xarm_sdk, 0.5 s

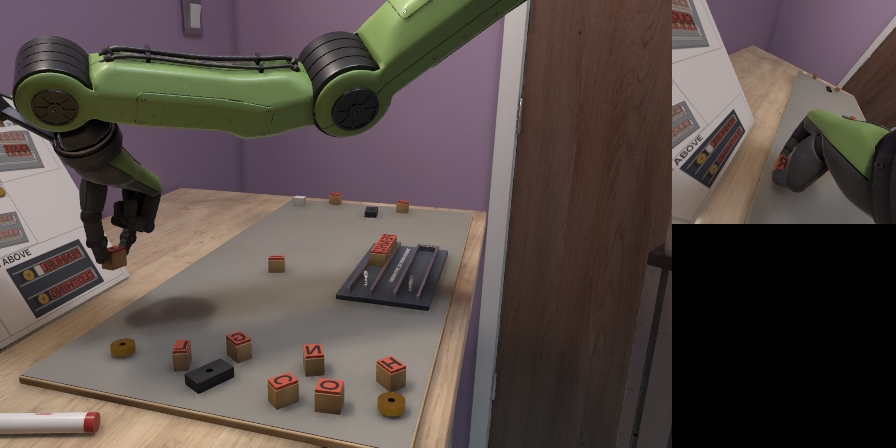R 441 -562 98, 12 -12 -99, -91 -41 -6, 9, tips 15 29 124, 15 62 125, 7 45 64, -10 42 56. Base. Camera 682 79 320, -66 -69 -29, -73 69 0
arm.set_servo_cartesian([441.2, -562.3, 98.1, -176.2, -9.1, -66.3])
arm.set_gripper_position(83)
arm.move_thumb(15.0, 29.0, 123.7)
arm.move_index(15.3, 62.2, 125.0)
arm.move_middle(6.8, 44.5, 63.6)
arm.move_ring(-10.1, 42.2, 56.3)
base.move(0.0, 0.0, 0.0)

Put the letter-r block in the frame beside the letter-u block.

arm.set_servo_cartesian([421.8, -556.6, 95.4, -179.6, -15.5, -45.1])
arm.set_gripper_position(0)
arm.move_thumb(16.8, 47.3, 117.4)
arm.move_index(18.3, 44.0, 118.3)
arm.move_middle(6.8, 44.6, 63.5)
arm.move_ring(-10.0, 42.3, 56.2)
